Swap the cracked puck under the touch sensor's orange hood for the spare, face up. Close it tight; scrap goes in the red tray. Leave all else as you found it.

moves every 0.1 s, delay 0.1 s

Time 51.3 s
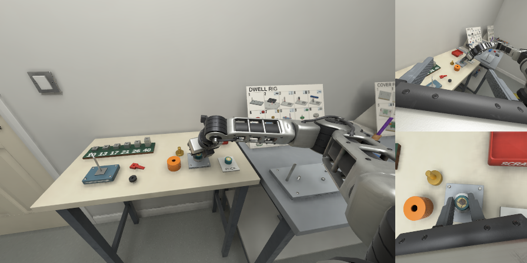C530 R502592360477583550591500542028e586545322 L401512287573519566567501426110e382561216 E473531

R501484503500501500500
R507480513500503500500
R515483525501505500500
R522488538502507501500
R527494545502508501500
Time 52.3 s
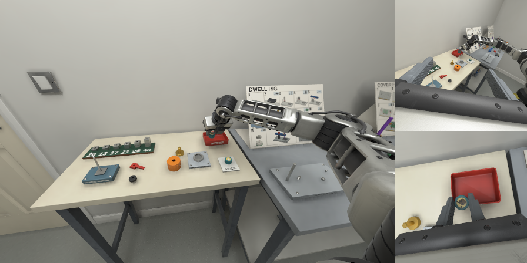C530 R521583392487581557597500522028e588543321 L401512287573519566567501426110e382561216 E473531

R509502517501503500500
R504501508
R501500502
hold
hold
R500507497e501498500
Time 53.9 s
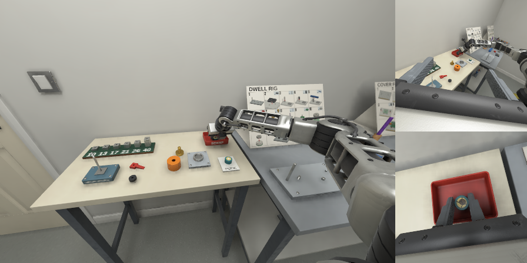C530 R524595397489580559598500519036e587546321 L401512287573519566567501426110e382561216 E473531

hold
hold
R500495500
R500486500
R501479496
R503475488
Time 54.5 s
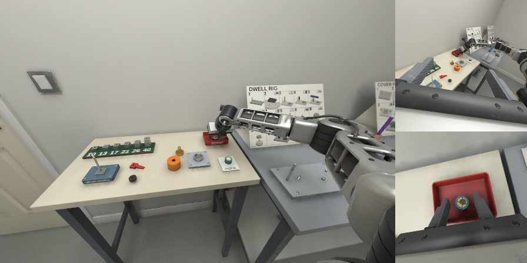C530 R524591397489580559598500519047e588544320 L401512287573519566567501426110e382561216 E473531

R506478475499501500500
R509486459498501500500
R511494449497500500500
R512499445497500499500
R511501447497501499500
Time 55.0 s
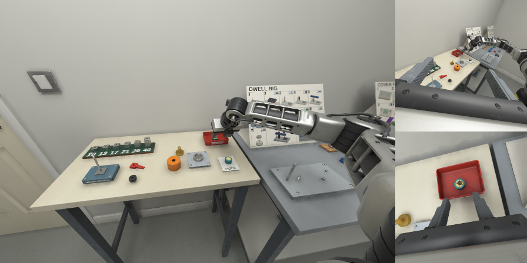C530 R529583378489582557598500518047e600541312 L401512287573519566567501426110e382561216 E473531

R510502452
R509503462498500500500
R506504474498500500500
R503503486
R501502495
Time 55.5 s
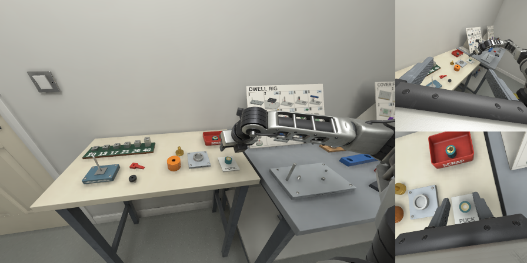C530 R533584357490583555599500517047e607539305 L401512287573519566567501426110e382561216 E473531

R500501499
hold
R500500500
R500503500
R501509499
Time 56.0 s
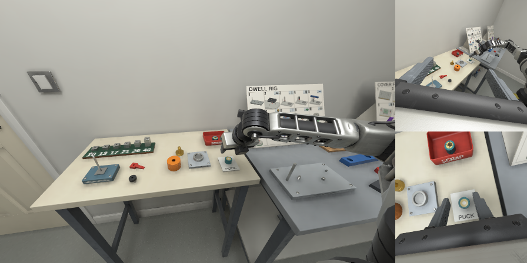C530 R533585357490583554599500517047e607540305 L401512287573519566567501426110e382561216 E473531

R501516499
R500520499
R500519499
R500514500
R500507500
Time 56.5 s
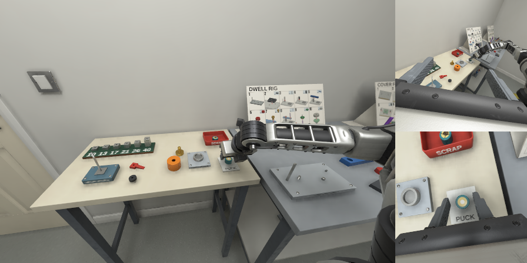C530 R533593356490583554599500517047e607541305 L401512287573519566567501426110e382561216 E473531

R500503500
hold
hold
R500500500499500500460
R500500500499500500460
R500500500500500500460
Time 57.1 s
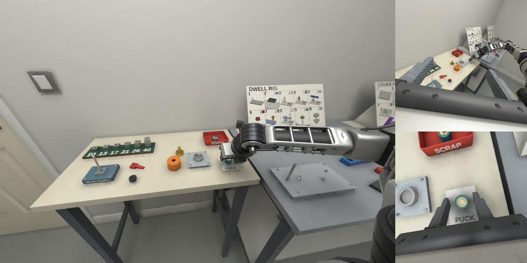C530 R534594356490584554599500517031e607541305 L401512287573519566567501426110e382561216 E473531

R500500500500500500490
R500500499500500500490
R500500500500500500490
R500500500
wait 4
R500491500
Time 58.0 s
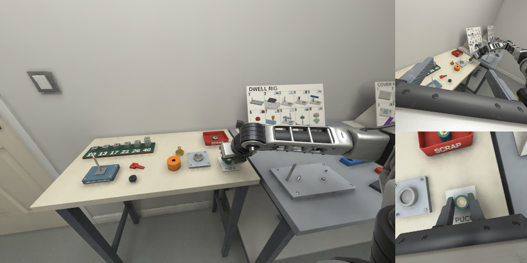C530 R533594356490584554599500517028e607541305 L401512287573519566567501426110e382561216 E473531

R497483500
R485478502500496499500e491495511
R469480504500492499500
R455487507500490500500
R448495507500488501500
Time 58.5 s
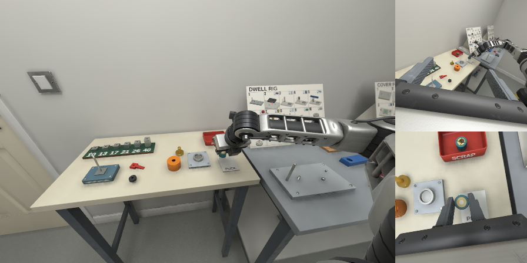C530 R522585358486584552596500526028e600541313 L401512287573519566567501426110e382561216 E473531

R449499506501488500500
R456502505501489500500
R470506504500493501500
R485509502500496501500
R495506500
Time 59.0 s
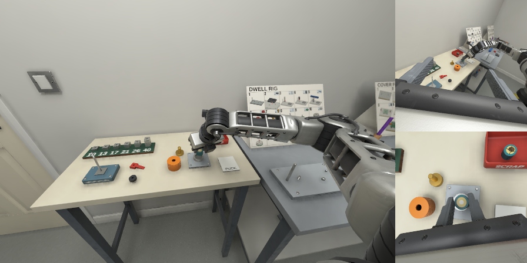C530 R502587360477584550591500542028e586544322 L401512287573519566567501426110e382561216 E473531

R499502500
hold
hold
R500504500
R500508500
R501509500
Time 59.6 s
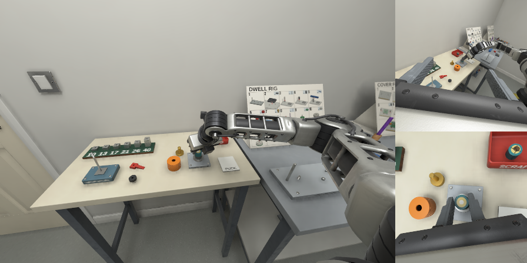C530 R502589360477584550591500542028e586545322 L401512287573519566567501426110e382561216 E473531

R501507500
R501505500
hold
R500501500
hold
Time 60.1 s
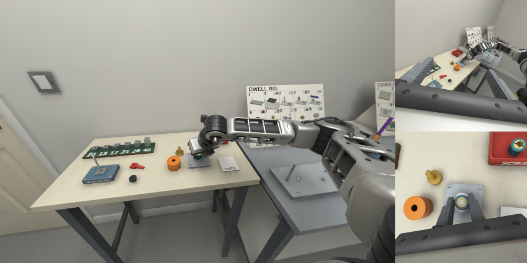C530 R502591360477584550591500542028e586546322 L401512287573519566567501426110e382561216 E473531

R500501500500500500519
hold
hold
hold
R499499500e499496501
R499493500
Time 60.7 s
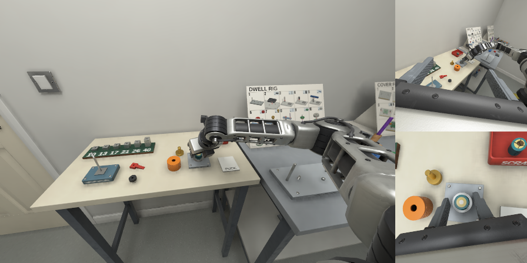C530 R502592360477584550591500542047e586546322 L401512287573519566567501426110e382561216 E473531

R499487501
R492483505500499500500
R483483509500497500492
R471487515500495500500
R463494519500495500500
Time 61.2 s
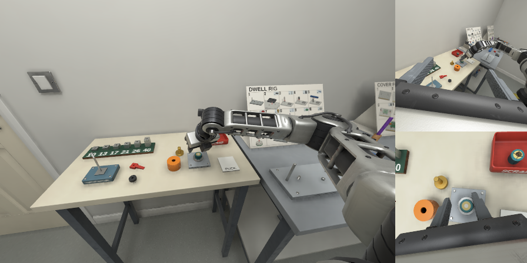C530 R497585363475584549589500545039e579543325 L401512287573519566567501426110e382561216 E473531

R464499518500495500500
R470501515500495500500
R479502511500496500500
R487502507
R494502504501499500500
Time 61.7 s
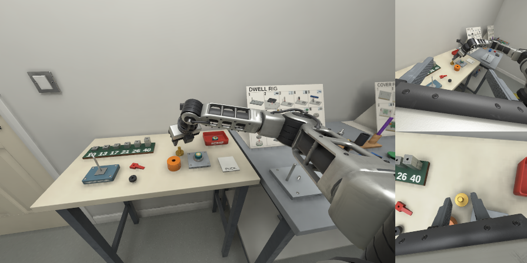C530 R481584371472584546585500552039e566544329 L401512287573519566567501426110e382561216 E473531

R498501501
hold
hold
R501506500
R501513500
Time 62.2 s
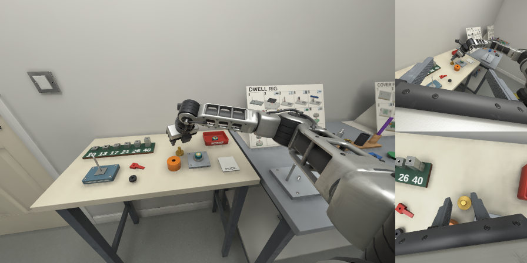C530 R480585371471584547585500553039e566545329 L401512287573519566567501426110e382561216 E473531

R501519499
R500521500
R500517500
R500510500
R500505500
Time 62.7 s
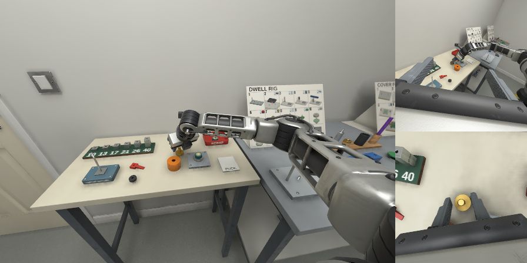C530 R480594371471584547585500552039e566549328 L401512287573519566567501426110e382561216 E473531

Re500496501
hold
R500499500500500500460
hold
hold
